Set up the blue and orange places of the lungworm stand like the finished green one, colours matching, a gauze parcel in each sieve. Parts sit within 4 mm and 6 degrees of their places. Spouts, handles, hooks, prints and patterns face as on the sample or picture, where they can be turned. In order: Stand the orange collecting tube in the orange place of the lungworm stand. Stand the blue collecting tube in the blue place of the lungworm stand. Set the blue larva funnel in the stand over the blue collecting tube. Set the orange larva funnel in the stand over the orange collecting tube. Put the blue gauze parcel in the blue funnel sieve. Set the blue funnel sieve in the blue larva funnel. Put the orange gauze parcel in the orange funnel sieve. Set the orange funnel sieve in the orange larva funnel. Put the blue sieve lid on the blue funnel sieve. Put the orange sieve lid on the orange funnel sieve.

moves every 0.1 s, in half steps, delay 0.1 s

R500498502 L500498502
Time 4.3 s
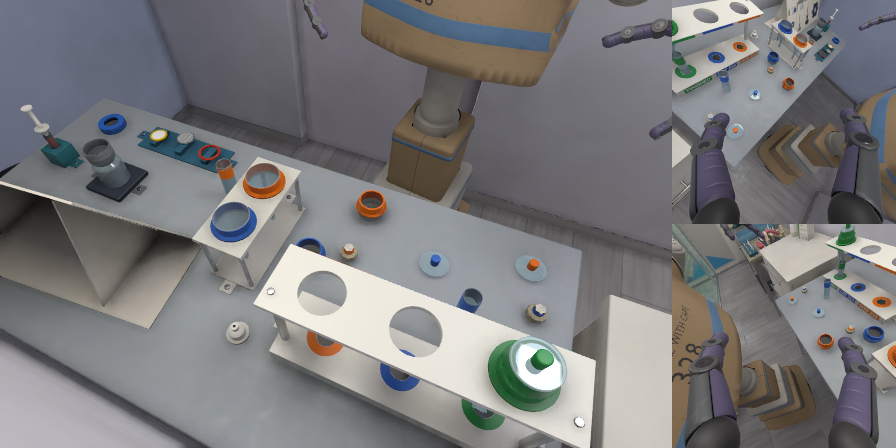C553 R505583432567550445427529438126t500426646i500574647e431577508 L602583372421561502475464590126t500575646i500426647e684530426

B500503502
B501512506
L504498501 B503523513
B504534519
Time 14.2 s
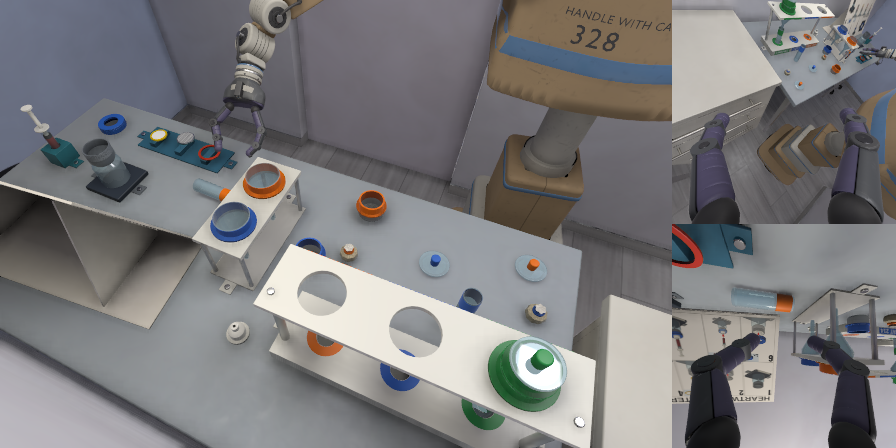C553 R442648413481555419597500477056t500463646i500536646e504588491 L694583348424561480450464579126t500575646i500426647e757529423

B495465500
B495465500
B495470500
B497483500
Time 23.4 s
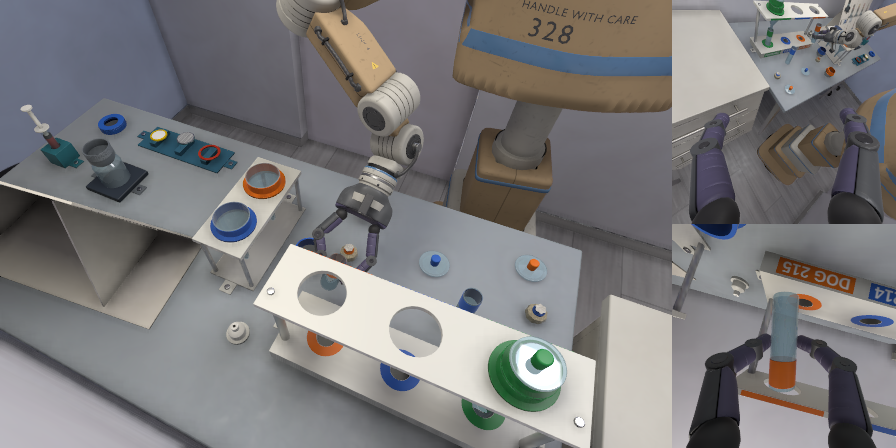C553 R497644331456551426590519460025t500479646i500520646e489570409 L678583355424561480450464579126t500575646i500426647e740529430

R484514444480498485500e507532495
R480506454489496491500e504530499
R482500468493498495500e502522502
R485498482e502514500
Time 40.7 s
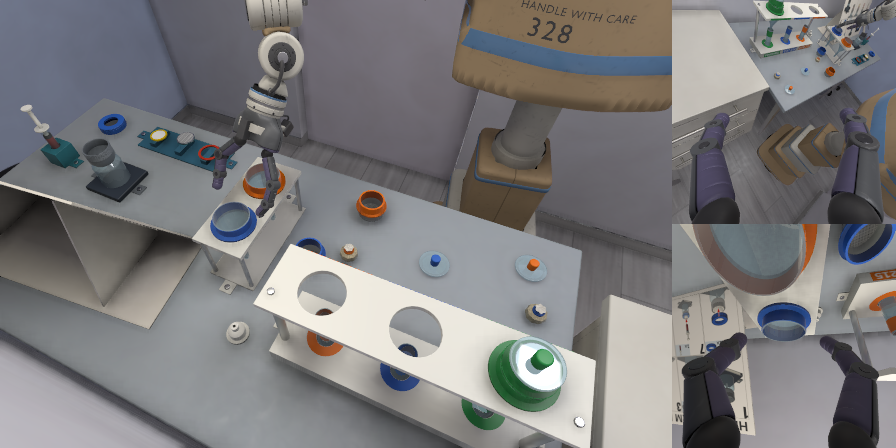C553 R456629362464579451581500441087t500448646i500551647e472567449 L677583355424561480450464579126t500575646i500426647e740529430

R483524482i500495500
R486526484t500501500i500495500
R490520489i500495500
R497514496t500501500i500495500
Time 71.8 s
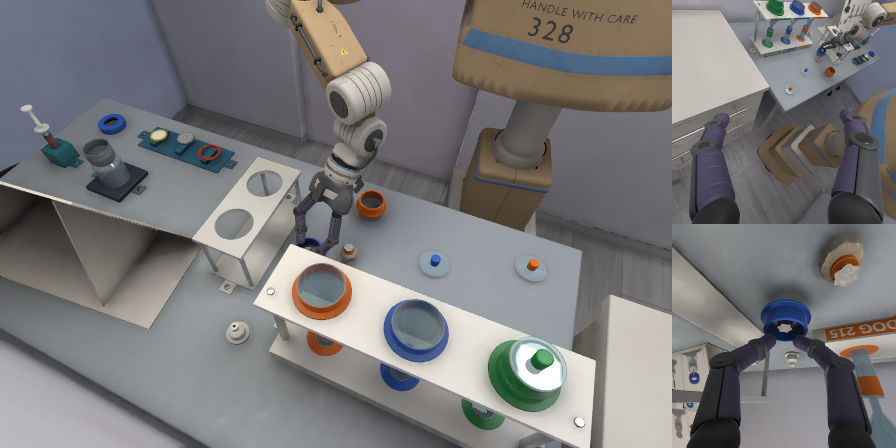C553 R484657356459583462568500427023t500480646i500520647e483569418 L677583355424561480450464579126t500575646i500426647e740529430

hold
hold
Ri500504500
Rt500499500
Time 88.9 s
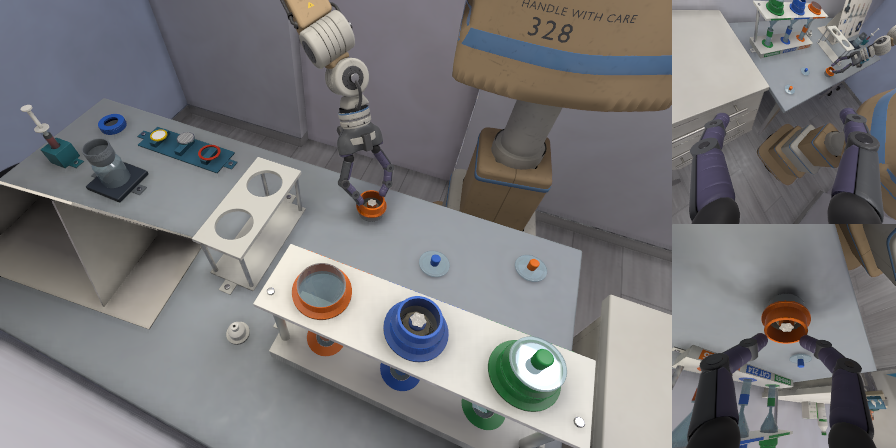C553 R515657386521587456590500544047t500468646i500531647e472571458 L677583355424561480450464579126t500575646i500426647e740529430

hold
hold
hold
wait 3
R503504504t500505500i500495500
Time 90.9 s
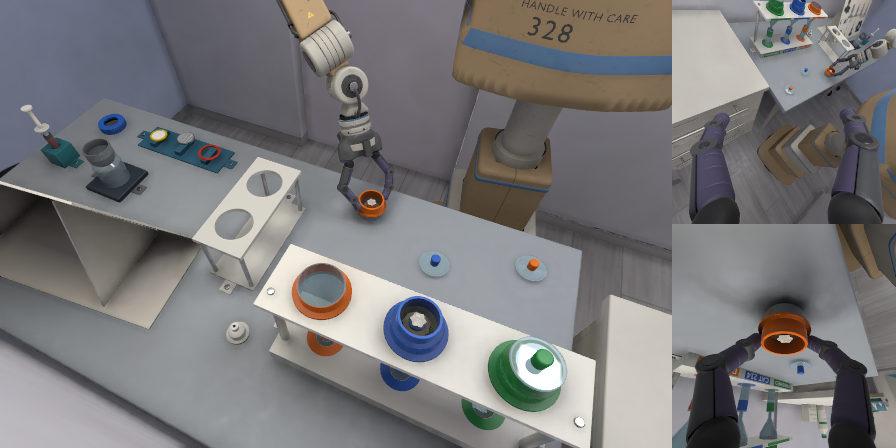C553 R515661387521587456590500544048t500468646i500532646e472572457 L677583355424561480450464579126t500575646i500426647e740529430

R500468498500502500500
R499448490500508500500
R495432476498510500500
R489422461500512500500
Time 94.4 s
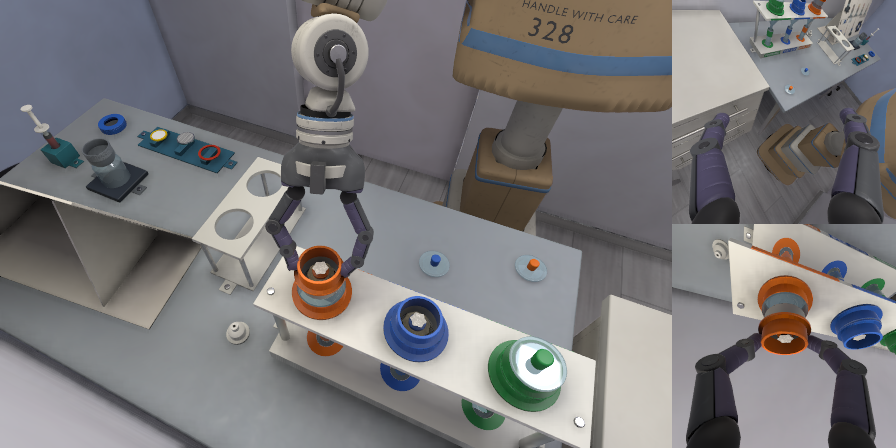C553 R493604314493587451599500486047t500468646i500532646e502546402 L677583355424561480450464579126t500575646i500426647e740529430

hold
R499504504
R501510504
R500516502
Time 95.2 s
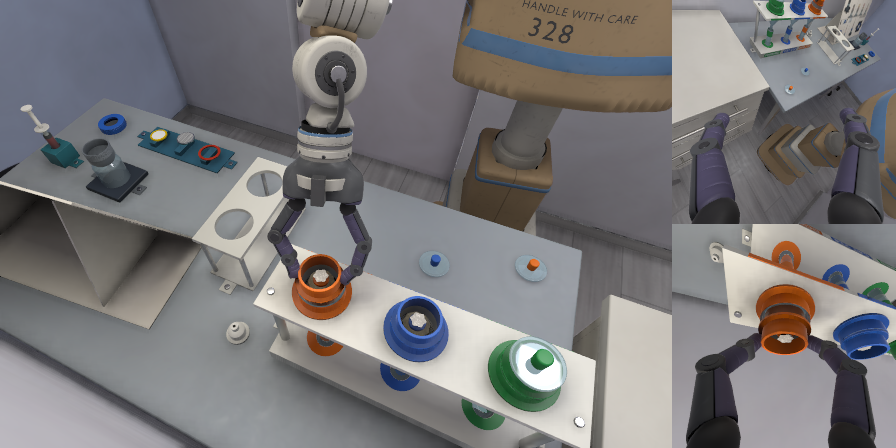C553 R493610314493587451599500486047t500468646i500532646e500549402 L677583355424561480450464579126t500575646i500426647e740529430

R501508504
R501502504
hold
hold
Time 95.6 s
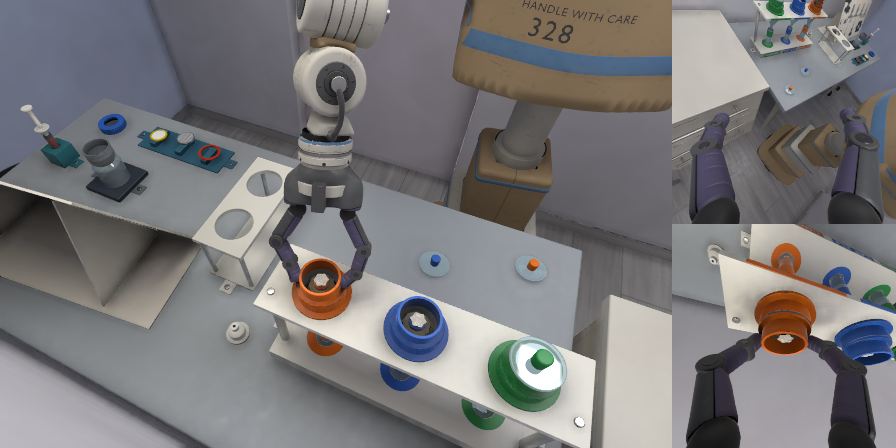C553 R493612314493587451599500486049t500468646i500533646e500550402 L677583355424561480450464579126t500575646i500426647e740529430

Rt500509498i500487497
Rt500503499i500495499
Rt500499500i500501500
Rt500497500i500503500
Rt500495500i500505500
Rt500490500i500510500
Rt500492500i500507500
Rt500496500i500504500
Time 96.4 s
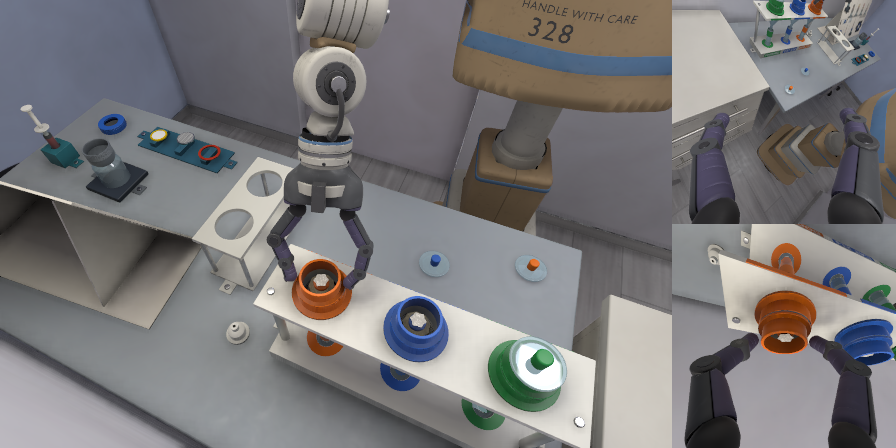C553 R493612314493587451599500486064t500460646i500540646e500550402 L677583355424561480450464579126t500575646i500426647e740529430

R501496504
R501480508e506484501
R502464514
R510454527500496500500
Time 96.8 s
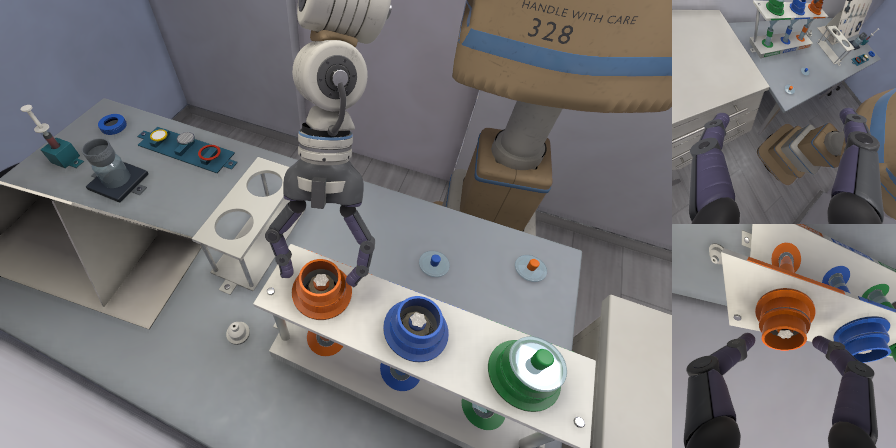C553 R493609314493587451599500486068t500458646i500542646e500549403 L677583355424561480450464579126t500575646i500426647e740529430

R521456540498494500500
R538474555498492500500
R553498568498490500500
R564520574498488498500
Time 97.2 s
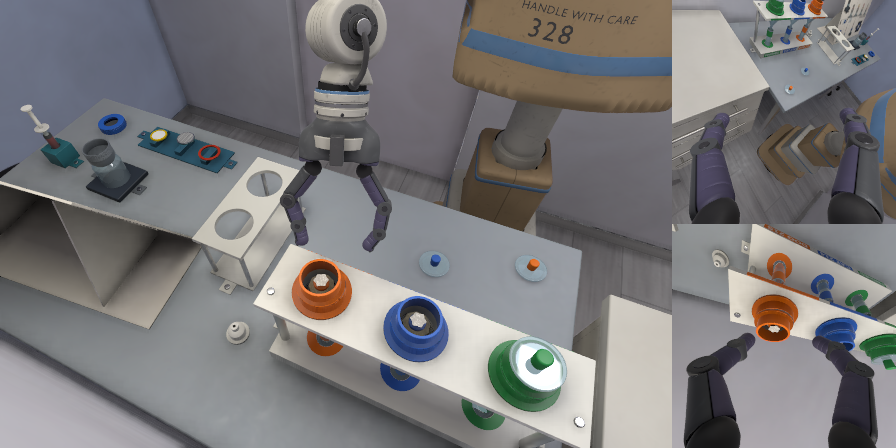C553 R500602324495586449600500491068t500458646i500542646e494544410 L678583355424561480450464579126t500575646i500426647e740529431

R568538574498488498500
R568554570498488498500e471524528
R567562566498488498500e480522519
R565568562498488498500
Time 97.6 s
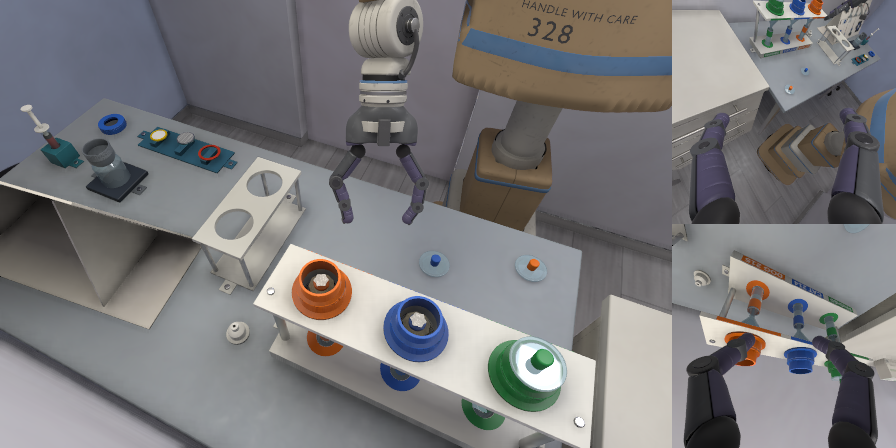C553 R515612339499585447600501500068t500458646i500542646e486548419 L677583355424561480450464579126t500575646i500426647e740529430

R562572558498488498500
R560576557498490498500
R558576553498490498500
R559580549498488498500
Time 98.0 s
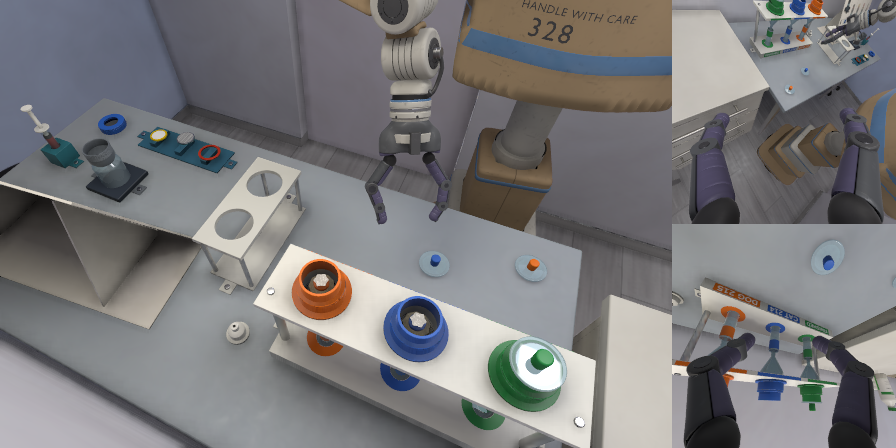C553 R528629351504583445600500507068t500458646i500542646e483555420 L677583355424561480450464579126t500575646i500426647e740529430

R556580543498488498500
R549578534496490499500
R539572523496490499500e506556487
R530564512498492500500
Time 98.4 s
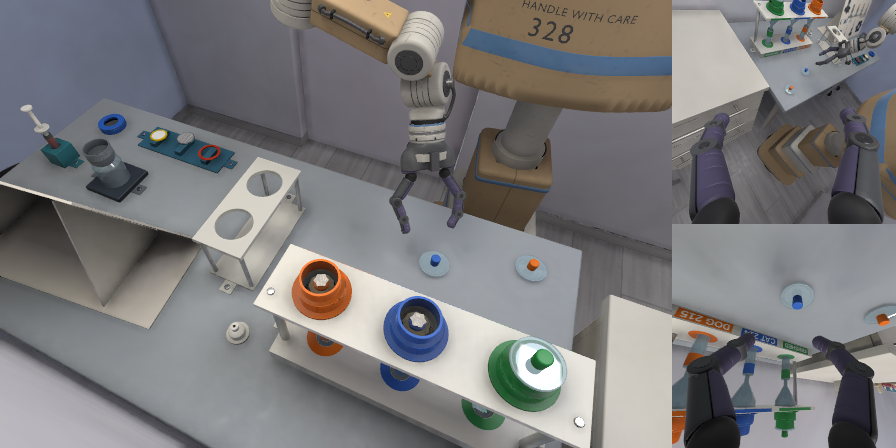C553 R540647359509582444599500516068t500458646i500542646e485568415 L678583355424561480450464579126t500575646i500426647e740529430

R518548500498494500500
R509532495
R501518496498498498500
R500508498
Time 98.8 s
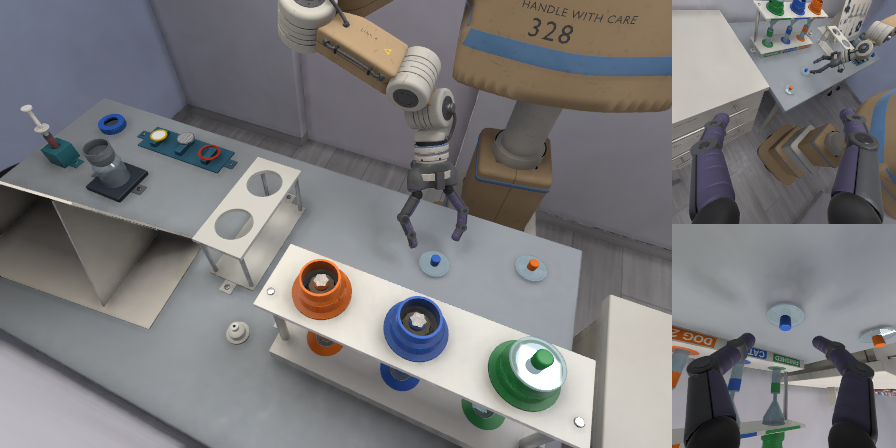C553 R544656358511582443598500519068t500458646i500542646e486577413 L677583355424561480450464579126t500575646i500426647e740529430

hold
hold
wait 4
R500496502
hold
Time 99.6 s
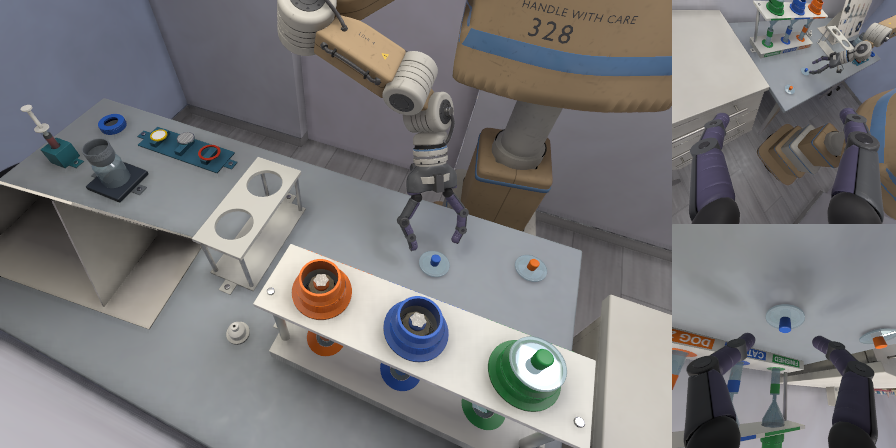C553 R544657358511581443598500520068t500458646i500542646e486578414 L677583355424561480450464579126t500575646i500426647e740529430

hold
hold
R501508494t500505500i500495500
R502520486
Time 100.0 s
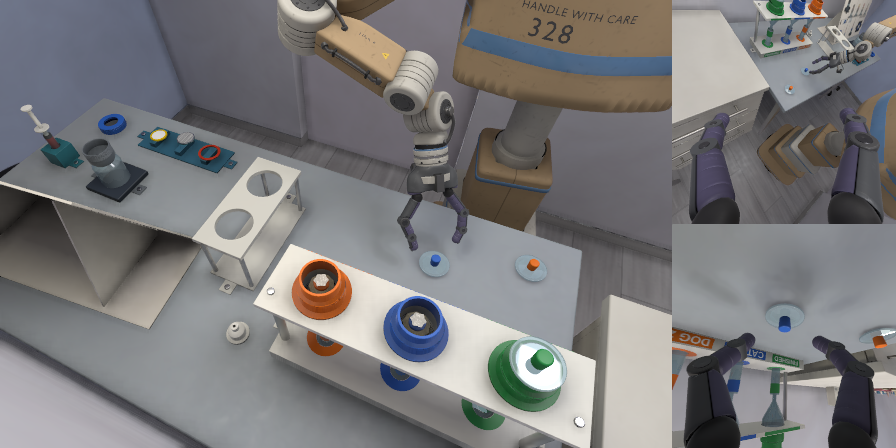C553 R544657357511581443598500520068t500458646i500542646e486578414 L677583355424561480450464579126t500575646i500426647e740529430

R502526484t500505500i500495500
R502528486t500505500i500495500
R501524492t500505500i500495500
R500516498t500505500i500495500
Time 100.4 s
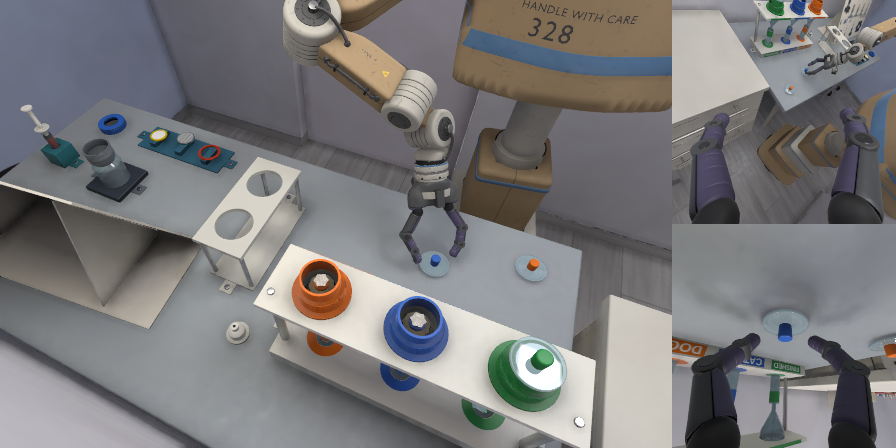C553 R545664353511581443598500519054t500465646i500536646e488582412 L677583355424561480450464579126t500575646i500426647e740529430

R500506502t500505500i500495500
R500500502t500505500i500495500
Rt500505500i500495500
Rt500505500i500495500
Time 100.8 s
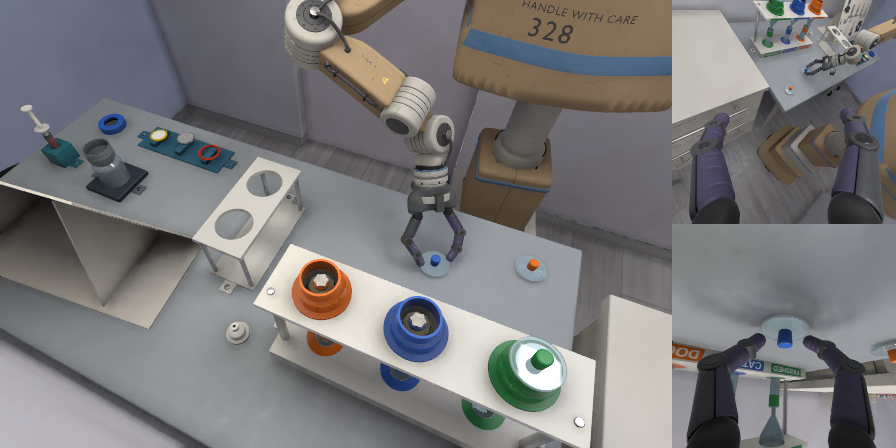C553 R545665353511581443598500519043t500471646i500530647e488584412 L678583355424561480450464579126t500575646i500426647e740529430

Rt500505500i500495500
Rt500505500i500495500
Rt500505500i500495500
Rt500505500i500495500
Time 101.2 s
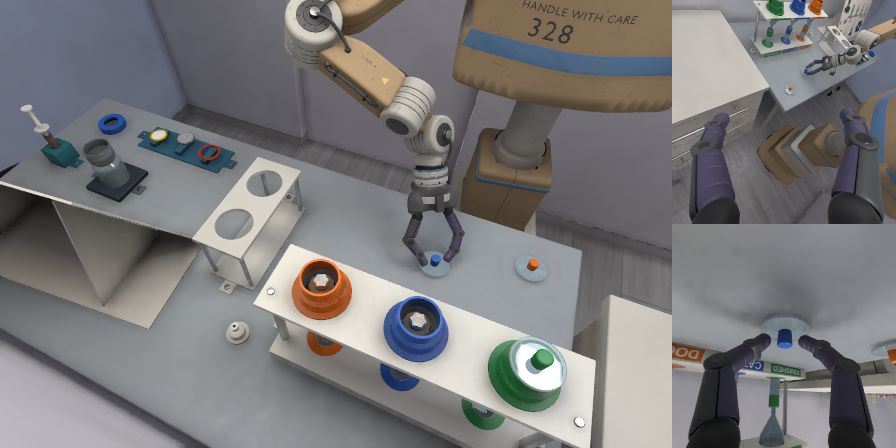C553 R545665353511581443598500520032t500477646i500525647e488584412 L678583355424561480450464579126t500575646i500426647e740529430

Rt500505500i500495500
Rt500505500i500495500
Rt500505500i500495500
Rt500505500i500495500
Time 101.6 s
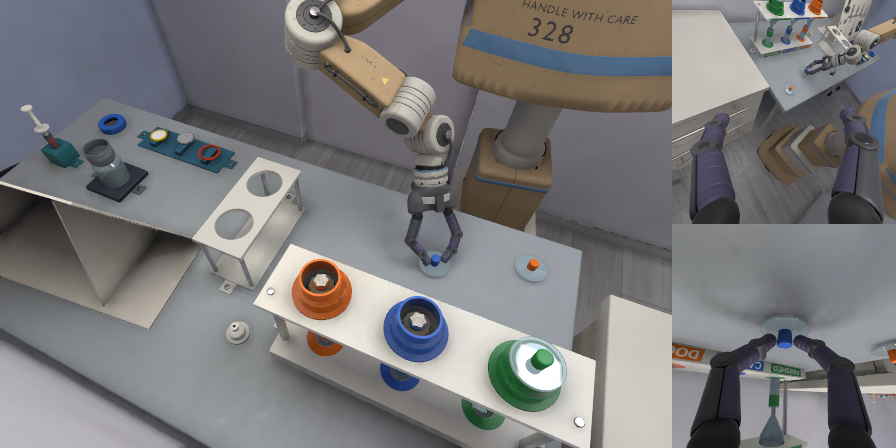C553 R545665353511581443598500520018t500484646i500518647e488584412 L678583355424561480450464579126t500575646i500426647e740529430

Rt500502500i500498500
Rt500502499i500495498
R498496502t500505497i500490496
R498484502t500508496i500487494
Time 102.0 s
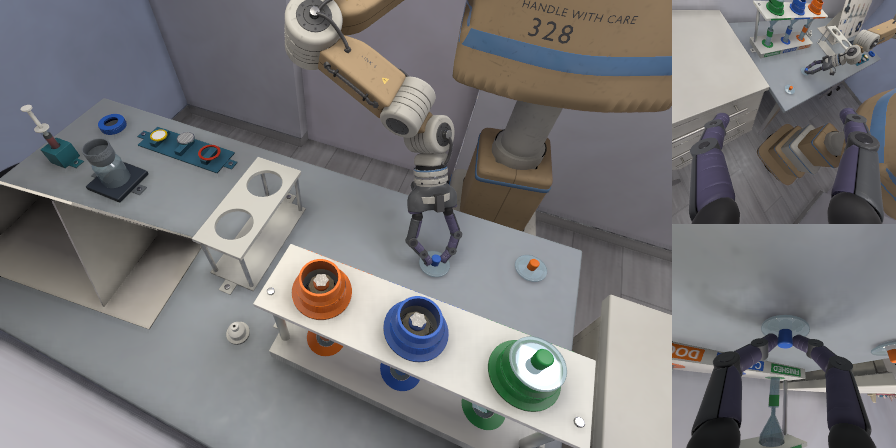C553 R545665353511581443598500520015t500485646i500517647e488584412 L678583355424561480450464579126t500575646i500426647e740529430

R498466500i500488496
R495446493t500508497
R492428483500502500500e504442485
R484418474500504500500i500488496
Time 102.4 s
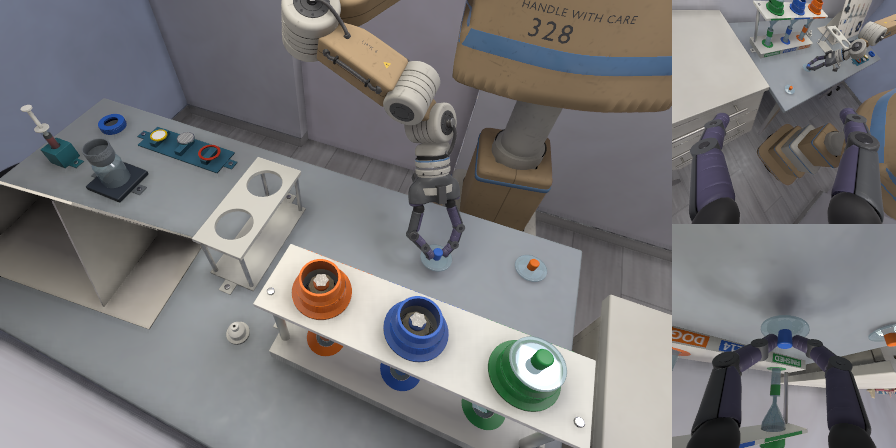C553 R545659352512581442598500520013t500486645i500516646e488580412 L677583355424561480450464579126t500575646i500426647e740529430

R479408464500504500500
R474404459500504500500
R474406457502504502500
R474408455500504502500
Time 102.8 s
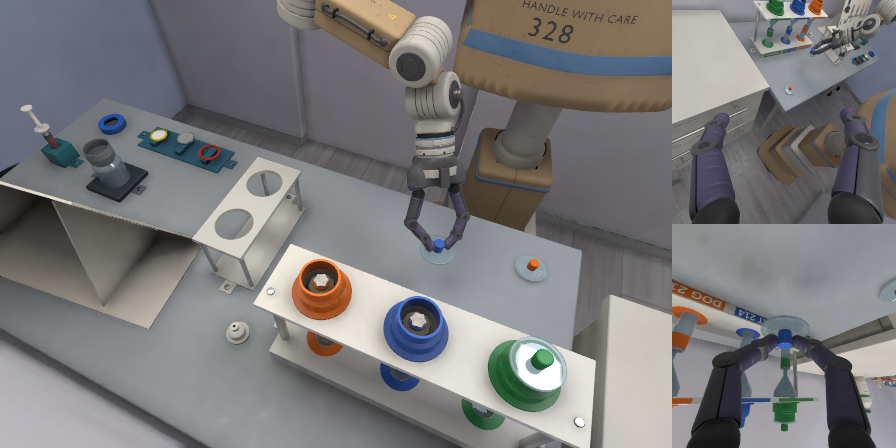C553 R540637343510581442599500517013t500486645i500516646e488566411 L678583355424561480450464579126t500575646i500426647e740529430

R474412453500504500500
R473414449500504500500
R471412445500506500500e521452491
R470416441e526454486
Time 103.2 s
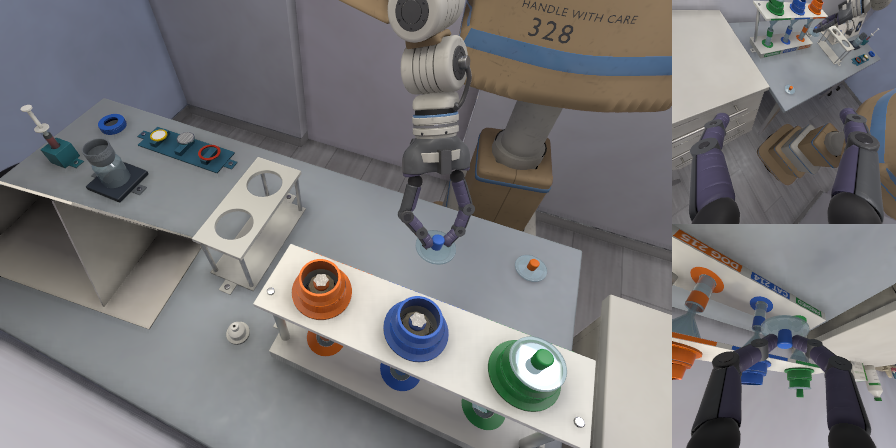C553 R535620334508581443599500514013t500486645i500516646e490555410 L677583355424561480450464579126t500575646i500426647e740529430

R469420437498504500500e532460482
R471430431498506500500
R470440427
R472458427498504502500
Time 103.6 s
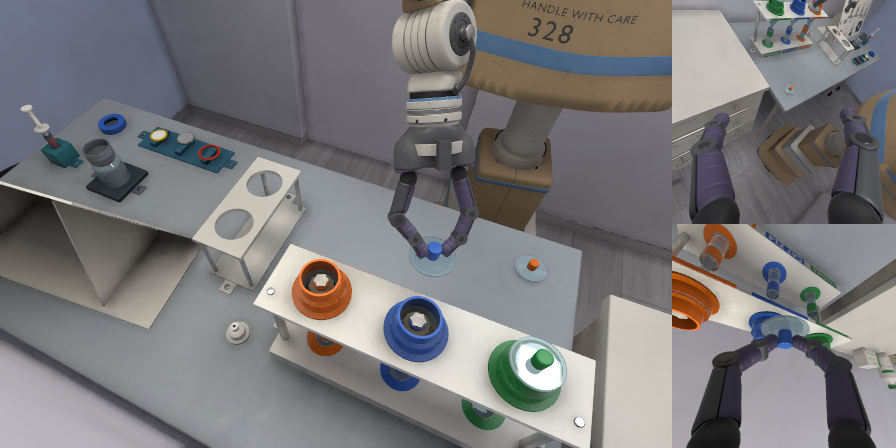C553 R528602317506582442599499510013t500486645i500516646e497546406 L677583355424561480450464579126t500575646i500426647e740529430

R477478430498506502500
R485500446
R489516463
R493518479498502500500
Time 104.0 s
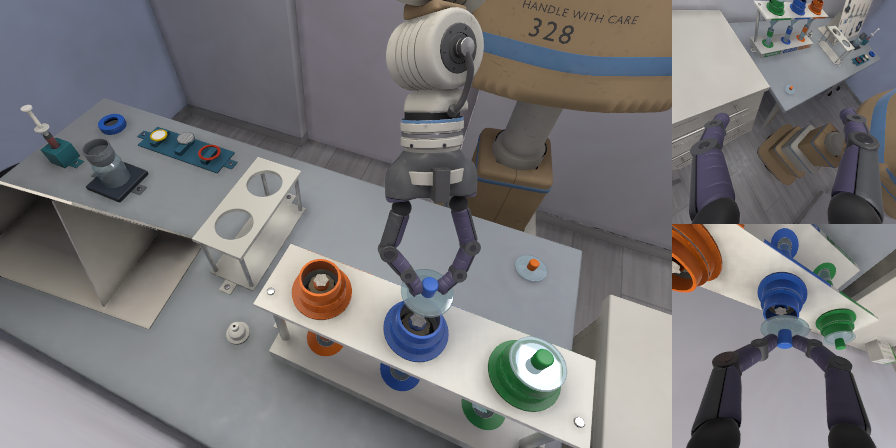C553 R524599303505582443600500508013t500486645i500516646e510545397 L678583354424561480450464579126t500575646i500426647e740529431

R495514491
R498508498
hold
hold
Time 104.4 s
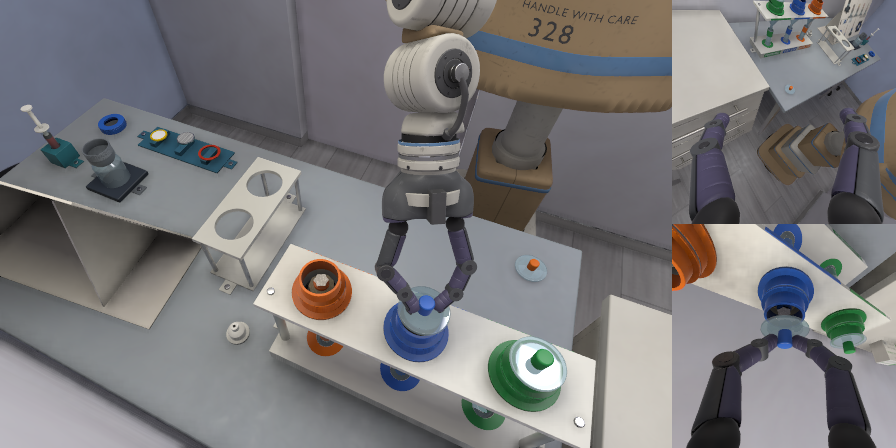C553 R523602300504581442600500507013t500486645i500516646e513547395 L677583355424561480450464579126t500575646i500426647e740529431

hold
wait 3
R497498506
hold
hold
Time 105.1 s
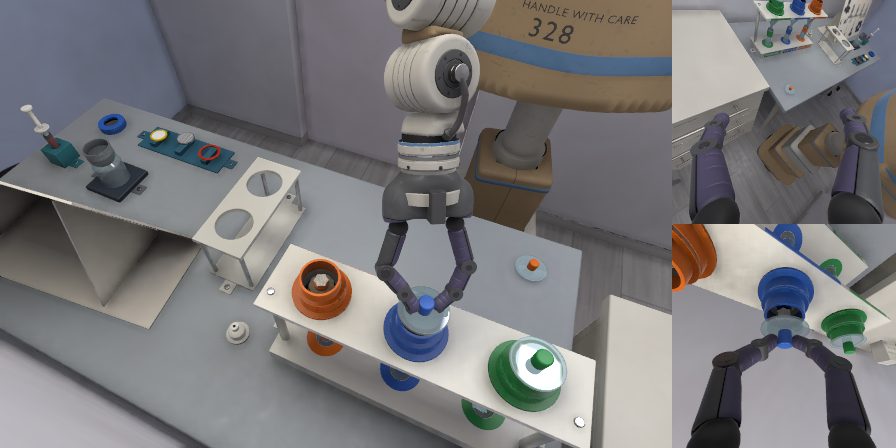C553 R523602300504581442600500507013t500486645i500516646e512547395 L678583355424561480450464579126t500575646i500426647e740529431

hold
R499504504
R499512504
R499514504
R499512504
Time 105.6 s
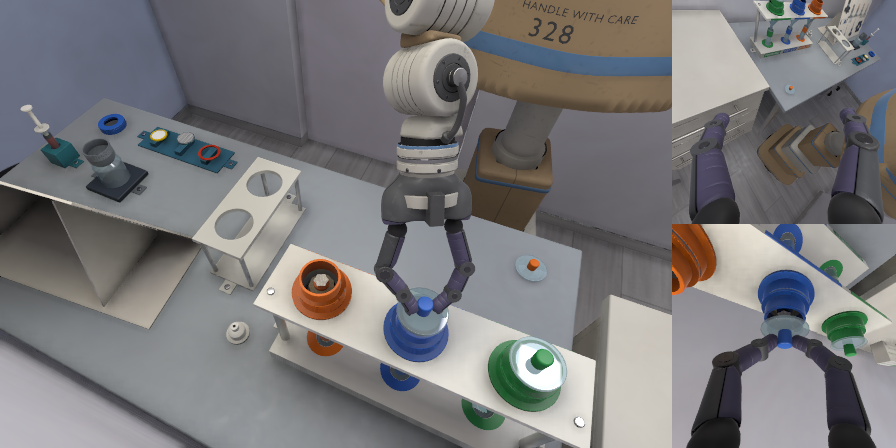C553 R523604300504581442600500507013t500486645i500516646e512548395 L678583355424561480450464579126t500575646i500426647e740529431

R499510504
R499508504
hold
hold
